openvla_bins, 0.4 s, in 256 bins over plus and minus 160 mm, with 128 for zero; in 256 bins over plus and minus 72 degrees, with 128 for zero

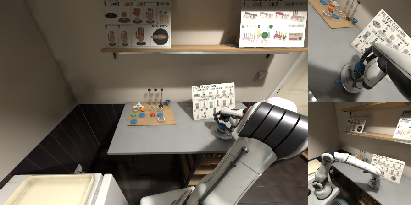R 496 173 758, -1 80 59, -38 -55 74, 29, tips 23 32 157, 24 101 157, 9 64 89, -14 61 80, -32 59 73. Base. Camera 1553, 0 -82 -57

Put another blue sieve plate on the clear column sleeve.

141 134 129 128 128 128 25 128 128 128 128 128 128 128 128 128 128 128 128 128 128 128 128 128 128
